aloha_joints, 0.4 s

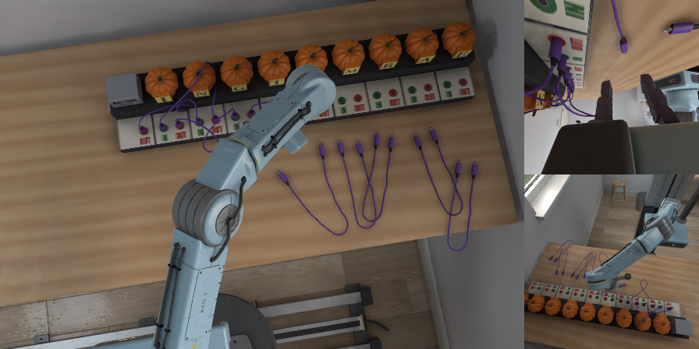R joints 18 65 -37 57 3 125 -37, 592 -264 95, -19 53 -83, -87 -48 -11, 37. Torso joints 531. Base. Camera 332 -216 1200, 15 -3 -99, -17 -99 0
[0.309, 1.133, -0.652, 0.999, 0.057, 2.185, -0.647, 0.52, 0.531, 0.000, 0.000, 0.000]

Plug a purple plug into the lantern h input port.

[0.332, 1.208, -0.639, 0.897, -0.040, 2.310, -0.583, 0.56, 0.531, 0.000, 0.000, 0.000]
